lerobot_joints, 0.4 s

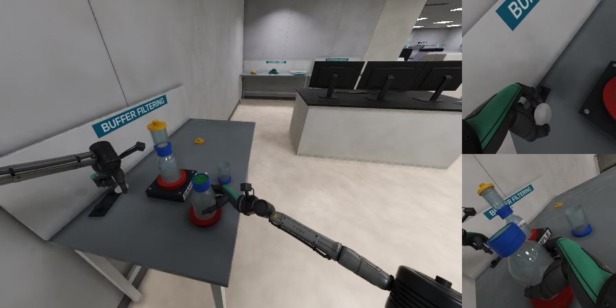R joints 50 21 -68 80 -82 16 -155, 519 148 73, -22 91 -34, 97 24 0, 78, tips 15 1 124, 21 93 125, 4 94 125, -13 94 122, -27 89 109. L joints 112 72 -120 97 53 -74 97, 526 477 108, 0 2 -100, -48 -88 -1, 44, tips 15 -17 125, 24 -76 125, 6 -76 126, -10 -41 65, -21 -40 58. Torso joints 241. Base. Camera 149 9 533, 83 9 -55, 10 -99 -1
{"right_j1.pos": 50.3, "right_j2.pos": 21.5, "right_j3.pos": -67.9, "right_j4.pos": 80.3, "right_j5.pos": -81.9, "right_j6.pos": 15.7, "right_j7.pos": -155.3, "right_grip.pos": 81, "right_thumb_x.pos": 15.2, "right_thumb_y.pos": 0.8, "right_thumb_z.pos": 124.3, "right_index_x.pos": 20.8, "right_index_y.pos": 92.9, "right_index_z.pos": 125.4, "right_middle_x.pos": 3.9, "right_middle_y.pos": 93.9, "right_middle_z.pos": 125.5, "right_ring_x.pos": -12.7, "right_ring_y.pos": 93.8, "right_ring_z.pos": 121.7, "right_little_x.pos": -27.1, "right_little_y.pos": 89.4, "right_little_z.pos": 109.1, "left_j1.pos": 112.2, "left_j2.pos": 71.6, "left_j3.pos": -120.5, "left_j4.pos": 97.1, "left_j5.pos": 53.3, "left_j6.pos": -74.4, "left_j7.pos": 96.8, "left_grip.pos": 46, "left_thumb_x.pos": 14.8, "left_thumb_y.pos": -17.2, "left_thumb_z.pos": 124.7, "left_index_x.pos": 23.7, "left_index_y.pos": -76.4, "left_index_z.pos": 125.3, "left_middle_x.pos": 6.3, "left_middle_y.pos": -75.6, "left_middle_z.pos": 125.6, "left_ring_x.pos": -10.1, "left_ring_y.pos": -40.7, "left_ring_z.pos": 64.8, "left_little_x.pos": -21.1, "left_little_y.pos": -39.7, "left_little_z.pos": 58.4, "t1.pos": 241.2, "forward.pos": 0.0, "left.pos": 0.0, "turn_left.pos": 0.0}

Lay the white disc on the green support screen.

{"right_j1.pos": 50.3, "right_j2.pos": 21.4, "right_j3.pos": -67.8, "right_j4.pos": 80.1, "right_j5.pos": -81.8, "right_j6.pos": 15.7, "right_j7.pos": -155.3, "right_grip.pos": 65, "right_thumb_x.pos": 16.1, "right_thumb_y.pos": 30.1, "right_thumb_z.pos": 122.5, "right_index_x.pos": 20.2, "right_index_y.pos": 76.2, "right_index_z.pos": 126.2, "right_middle_x.pos": 3.9, "right_middle_y.pos": 85.1, "right_middle_z.pos": 125.3, "right_ring_x.pos": -12.5, "right_ring_y.pos": 89.8, "right_ring_z.pos": 122.0, "right_little_x.pos": -27.4, "right_little_y.pos": 91.0, "right_little_z.pos": 109.1, "left_j1.pos": 114.6, "left_j2.pos": 70.9, "left_j3.pos": -115.9, "left_j4.pos": 111.9, "left_j5.pos": 54.6, "left_j6.pos": -85.4, "left_j7.pos": 101.3, "left_grip.pos": 43, "left_thumb_x.pos": 14.8, "left_thumb_y.pos": -18.2, "left_thumb_z.pos": 124.6, "left_index_x.pos": 23.6, "left_index_y.pos": -75.6, "left_index_z.pos": 125.2, "left_middle_x.pos": 6.4, "left_middle_y.pos": -75.1, "left_middle_z.pos": 125.5, "left_ring_x.pos": -10.2, "left_ring_y.pos": -40.8, "left_ring_z.pos": 64.6, "left_little_x.pos": -20.7, "left_little_y.pos": -39.7, "left_little_z.pos": 58.3, "t1.pos": 241.5, "forward.pos": 0.1, "left.pos": 0.1, "turn_left.pos": 0.0}
